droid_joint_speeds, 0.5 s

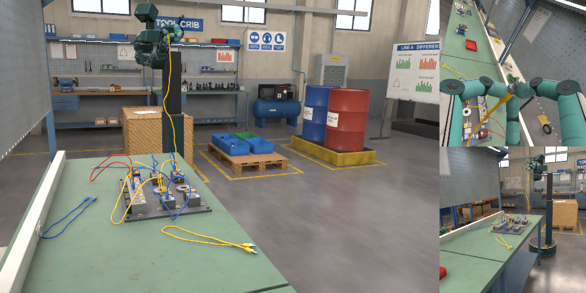R joints -92 79 56 6 -52 92, 130 781 1539, 55 82 -17, 83 -56 0, 11, tips 0 -17 135, 11 7 135, -10 6 135. Torso joints 816. Base. Camera 576 2410 1414, -40 -88 -24, -91 41 2

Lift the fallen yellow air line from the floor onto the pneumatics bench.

[0.11, -0.20, 0.46, 0.02, -0.34, 0.05, 1.00, 0.000, 0.000, 0.000, 0.000, 0.000, 0.002, 0.000, 0.000, 0.000, 0.000, 0.000, 0.000, 0.000]
